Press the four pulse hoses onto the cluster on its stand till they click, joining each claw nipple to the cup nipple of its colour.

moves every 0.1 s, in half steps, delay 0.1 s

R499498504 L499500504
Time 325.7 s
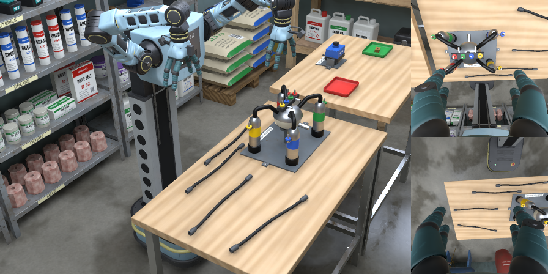C533 R471684631500600500560500580112t519434631i519566631m481566631r481434631e402647658 L560695685500600500440500420112t519566631i519434631m481434631r481566631e534656756

R500500506
R505504510505498497500
R512512516512494492500e500506494
R523522528523490483500e495510490
R534532543532486475500e492514488
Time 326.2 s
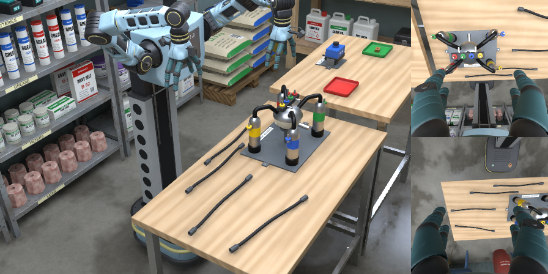C533 R473686633504600506558493581112t519434631i519566631m481566631r481434631e401648657 L560695685500600500440500420112t519566631i519434631m481434631r481566631e534656756

R545536558543484466500e489522482
R555534570551486457500e484528478
R564524578562488448500e483534474
R572512585570494439500e480540471
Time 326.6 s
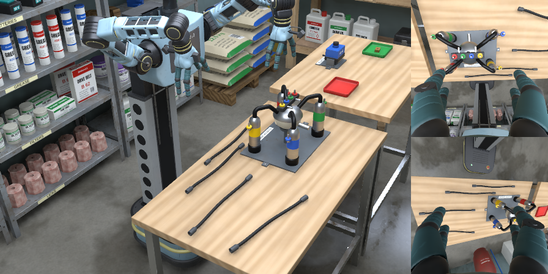C533 R482692643523591534546459579112t519434631i519566631m481566631r481434631e399652654 L560695685500600500440500420112t519566631i519434631m481434631r481566631e534656756

R579494583579502431500e478548470
R584476571586516427500e477554469
R586458547593532428500e475562468
R586452515596548433500e475568468
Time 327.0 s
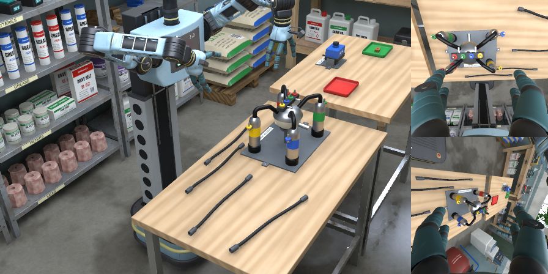C533 R497688656556550566523414546112t519434631i519566631m481566631r481434631e395659649 L560695685500600500440500420112t519566631i519434631m481434631r481566631e534656756

R582458477601564443500e474574469
R574484437605578460500e476580470
R562526408608588481500e476584473
R549584396611590507500e475588477
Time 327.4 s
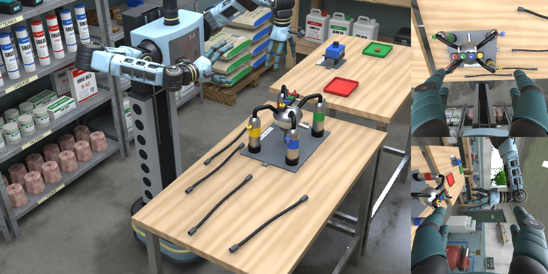C533 R511683648587494549503401484112t519434631i519566631m481566631r481434631e391672644 L560695685500600500440500420112t519566631i519434631m481434631r481566631e534656756

R534642404615584533500e475602480
R521690425622572552500e478626483
R510710461628552560500
R501706501630530559500e482680505
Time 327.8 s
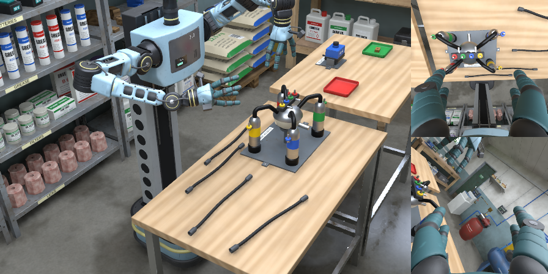C533 R516714632600502500501443418112t519434631i519566631m481566631r481434631e388691641 L560695685500600500440500420112t519566631i519434631m481434631r481566631e534657756

R493680553624504556500e487686526
R489636597593476558500e503646527
R483584613539452561500e517572507
R472546592493440563500e529502483
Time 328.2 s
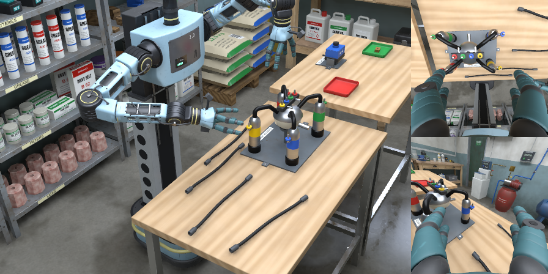C533 R515737646593532520524490403112t519434631i519566631m481566631r481434631e387716645 L559695685500600500440500420112t519566631i519434631m481434631r481566631e534656756

R456530549463442563500e528462471
R437524508453452562500e521446473
R421518481451462561500e512444481
R411510462453470560500e506446487
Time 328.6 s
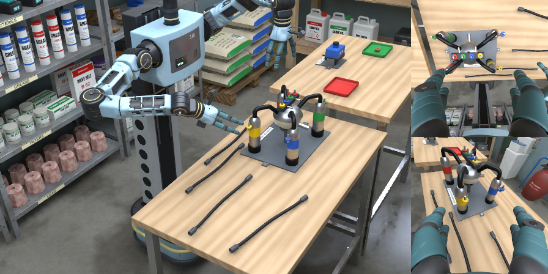C533 R506742650571563531552483416112t519434631i519566631m481566631r481434631e391708640 L560695685500600500440500420112t519566631i519434631m481434631r481566631e534657756

R406502452455478557500e501454493
R406494446461484553500e496462496
R407488445466490547500e494468500
R413482447473494543500e492474501
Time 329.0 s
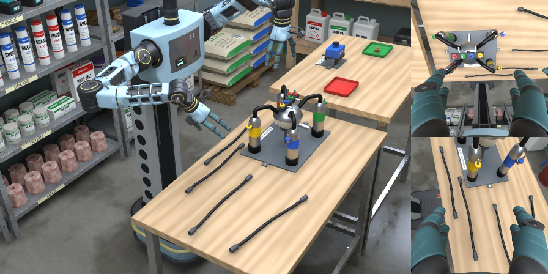C533 R490742642545587521566483427112t519434631i519566631m481566631r481434631e390700640 L560695685500600500440500420112t519566631i519434631m481434631r481566631e534656756

R420480451477498538500e490480502
R432480459481500531500
R444482467483502525500
R459486477487502518500
